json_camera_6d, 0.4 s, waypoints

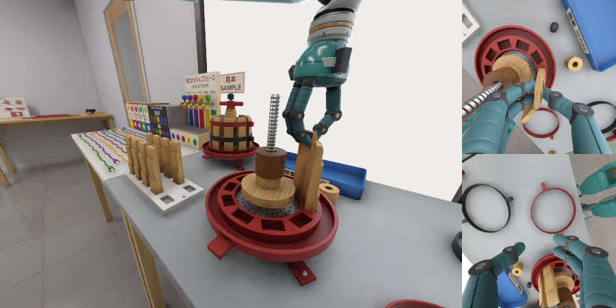R 254 6 98, 0 94 34, -88 16 -45, 44, tips 0 -31 145, 12 30 146, -12 30 147. L 147 -34 291, -3 94 33, 98 -5 22, 5, tips 0 11 145, 12 -11 146, -12 -11 146. Base. Head 27 20. Camera 253, 0 -94 -34
{"right": {"position": [0.254, 0.006, 0.098], "rotation": [0.478, 0.297, -0.827, -0.878, 0.165, -0.449], "gripper": 0.044, "thumb": [0.000, -0.031, 0.145], "index": [0.012, 0.030, 0.146], "middle": [-0.012, 0.030, 0.147]}, "left": {"position": [0.147, -0.034, 0.291], "rotation": [-0.219, -0.331, 0.918, 0.975, -0.046, 0.216], "gripper": 0.005, "thumb": [0.000, 0.011, 0.145], "index": [0.012, -0.011, 0.146], "middle": [-0.012, -0.011, 0.146]}, "base": [0.000, 0.000, 0.000], "head": [0.470, 0.346]}

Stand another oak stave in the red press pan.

{"right": {"position": [0.254, 0.006, 0.098], "rotation": [0.478, 0.297, -0.827, -0.878, 0.165, -0.449], "gripper": 0.045, "thumb": [0.000, -0.032, 0.145], "index": [0.012, 0.031, 0.146], "middle": [-0.012, 0.031, 0.146]}, "left": {"position": [0.147, -0.025, 0.294], "rotation": [-0.211, -0.330, 0.920, 0.977, -0.036, 0.211], "gripper": 0.000, "thumb": [0.000, -0.018, 0.126], "index": [0.012, 0.013, 0.133], "middle": [-0.012, 0.013, 0.133]}, "base": [0.000, 0.000, 0.000], "head": [0.470, 0.346]}
